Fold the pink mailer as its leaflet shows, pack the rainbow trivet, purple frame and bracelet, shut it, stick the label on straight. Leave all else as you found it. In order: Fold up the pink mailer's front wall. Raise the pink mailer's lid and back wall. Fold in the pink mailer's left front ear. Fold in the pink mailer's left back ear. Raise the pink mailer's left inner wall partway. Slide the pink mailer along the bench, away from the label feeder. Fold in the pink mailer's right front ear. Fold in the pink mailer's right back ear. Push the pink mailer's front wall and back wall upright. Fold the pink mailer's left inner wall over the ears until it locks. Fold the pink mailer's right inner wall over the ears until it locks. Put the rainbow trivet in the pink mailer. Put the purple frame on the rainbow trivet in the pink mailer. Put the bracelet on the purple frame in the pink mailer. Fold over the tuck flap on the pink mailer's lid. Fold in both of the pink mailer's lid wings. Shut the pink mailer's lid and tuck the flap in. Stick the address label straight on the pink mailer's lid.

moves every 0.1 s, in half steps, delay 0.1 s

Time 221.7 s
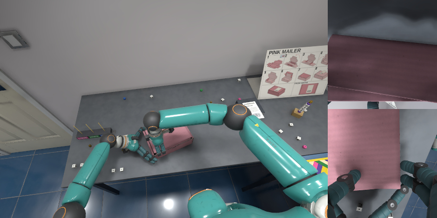C556 R483689322501600496538496408053t500462645i512532646m488532646e557623323 L472703333572566520467509594126t500602626i512398629m488398629e418648249

R501516496i500501500m500501500 L500500500
R501512496t500498501i500507501m500506501
hold
R501506496
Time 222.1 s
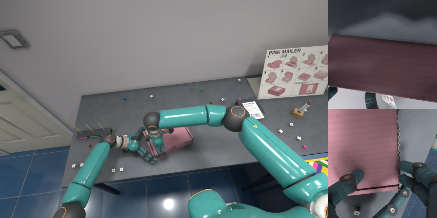C556 R483691322502600494538494408053t500463645i512533646m488534646e557624322 L472702333572566520467509594126t500602626i512398629m488398629e418648249

Rt500498501
Rm500501500
R500500500t500498501m500501500 L496500499
R500480500 L478492490
R500458500 L458478480
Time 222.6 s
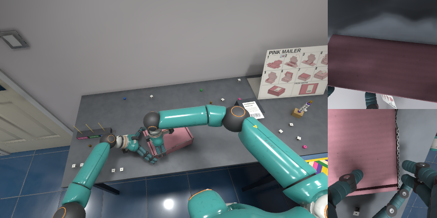C556 R483690321502600494538494408058t500462646i512537647m488536647e557624323 L472702333572566520467509594126t500602626i512398629m488398629e417648248

R506448502t500500499 L446454473493496497500
R515454506500504500500t500504500i500496500m500496500e516470508 L449440472484488496500
R534462517501522503500t500512500i500488500m500488500e540472518 L468444483479474505500
R553472529502544505500t500512500i500488500 L488458498476466512500t500496504i500505503m500505503
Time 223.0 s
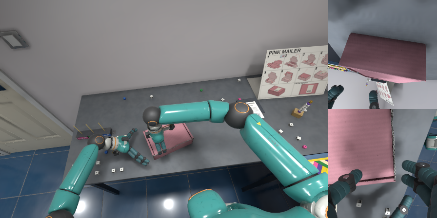C556 R485680323502600495535494407056t500463646i512535647m488535647e561618325 L461692327572567520460516590126t500602626i512398629m488398629e411640241

R569480537504556506500t500512500i500488500m500489500 L502470505471460519500t500488510i500513508m500513508e484438503
R578484542504560506500t500508498i500494499m500494499 L509474510470456523500t500488510i500513508m500513508
R580486543506560507500t500503500i500497500m500497500 L512476513471456525500t500488510i500513508m500513508
R580488543507560505500t500507498i500494499m500495499 L514478514471456525500t500489508i500511507m500511507
